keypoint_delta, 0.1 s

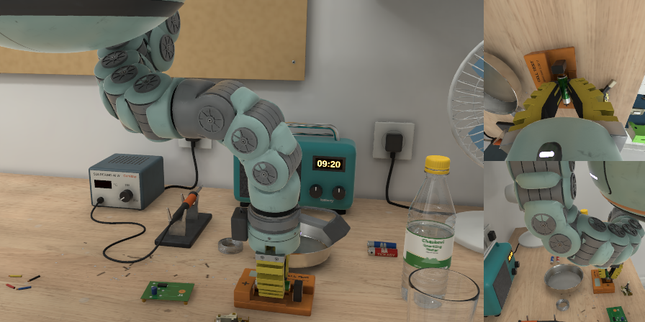R 46 350 628, 3 98 18, -21 18 -96, 10. Camera 393, 0 27 96, 100 0 0

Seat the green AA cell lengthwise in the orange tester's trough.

R500509499499501496501499504
